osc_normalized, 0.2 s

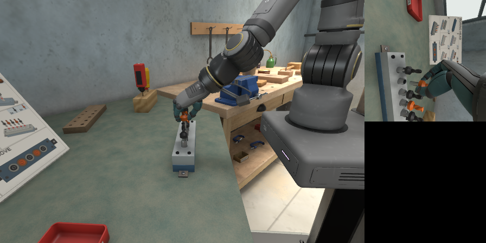R 431 58 980, 22 -50 -83, 91 40 0, 9, tips 14 23 105, 13 51 106, 5 38 53. Base. Camera 387 516 1167, 10 -91 -39, -100 -9 -4

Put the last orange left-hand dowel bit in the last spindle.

[-0.009, 0.008, -0.008, 0.000, 0.000, 0.000, 1.00, 0.000, 0.000, 0.000, 0.000, 0.000, 0.000, 0.000, 0.000, 0.000, 0.000, 0.000, 0.000]
